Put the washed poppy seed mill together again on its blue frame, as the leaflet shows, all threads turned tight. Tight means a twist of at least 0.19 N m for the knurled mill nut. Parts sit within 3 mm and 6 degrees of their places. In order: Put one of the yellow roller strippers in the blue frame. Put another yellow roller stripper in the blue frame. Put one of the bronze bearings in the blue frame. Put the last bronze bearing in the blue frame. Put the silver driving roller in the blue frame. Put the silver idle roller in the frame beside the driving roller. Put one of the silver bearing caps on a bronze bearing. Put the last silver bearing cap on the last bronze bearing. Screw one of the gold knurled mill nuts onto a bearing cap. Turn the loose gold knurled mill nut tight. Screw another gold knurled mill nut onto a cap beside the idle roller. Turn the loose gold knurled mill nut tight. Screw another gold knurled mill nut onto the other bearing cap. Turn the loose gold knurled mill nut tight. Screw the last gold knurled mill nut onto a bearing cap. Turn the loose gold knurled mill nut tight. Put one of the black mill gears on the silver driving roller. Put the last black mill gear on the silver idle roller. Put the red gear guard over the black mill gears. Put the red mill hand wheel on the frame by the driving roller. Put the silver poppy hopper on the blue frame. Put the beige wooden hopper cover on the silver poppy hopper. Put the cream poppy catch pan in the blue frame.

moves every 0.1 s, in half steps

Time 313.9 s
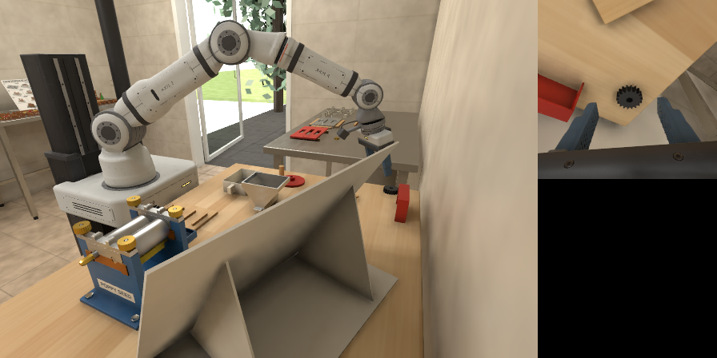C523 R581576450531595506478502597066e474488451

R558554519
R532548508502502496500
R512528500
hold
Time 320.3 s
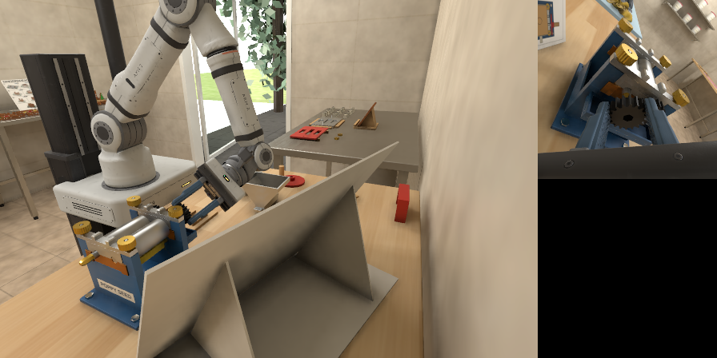C523 R451567376438525426437429530039e454468432

R494498487
R494498487
R491498487
R493498486
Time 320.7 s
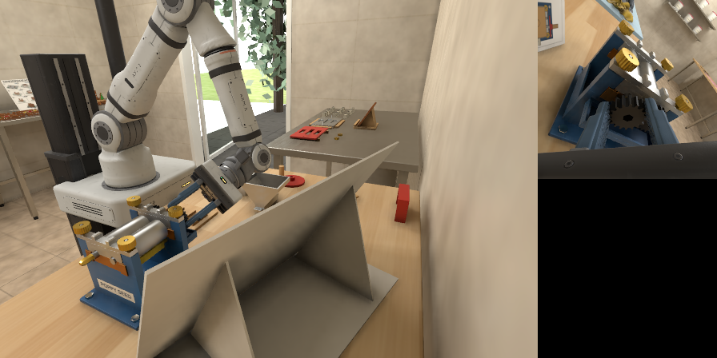C523 R450567374438525426436429529039e453468431

R493498486
R492498488
R495500492
hold
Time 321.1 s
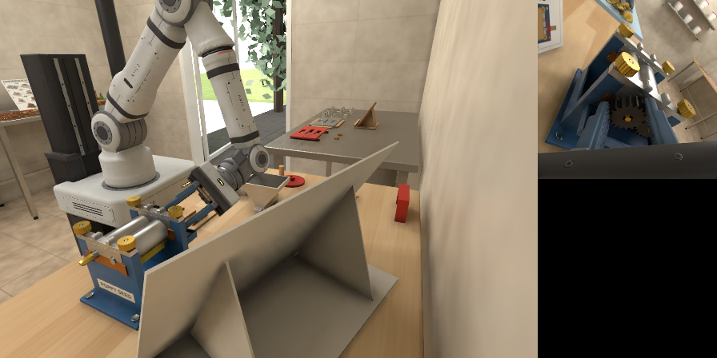C523 R449567371438525426436429529039e452468429

hold
hold
R498498501500500500510
R498498501500500500506
hold
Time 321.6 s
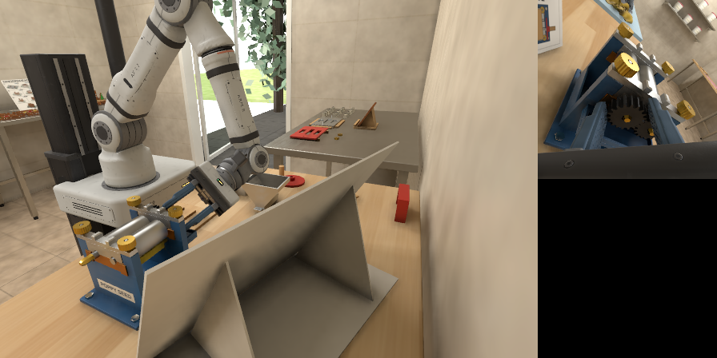C523 R449567371438524425436429530049e452468429

hold
hold
R500500500
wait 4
R508498516
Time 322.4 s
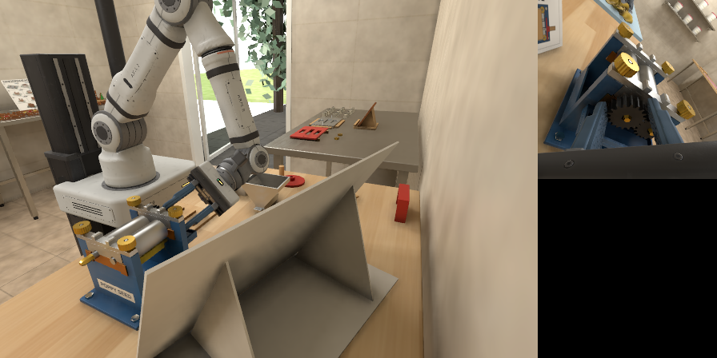C523 R449567371438524425437429530045e452468429

R517494534
R531486551502500499500
R543480555504500499500
R567478554515496497500
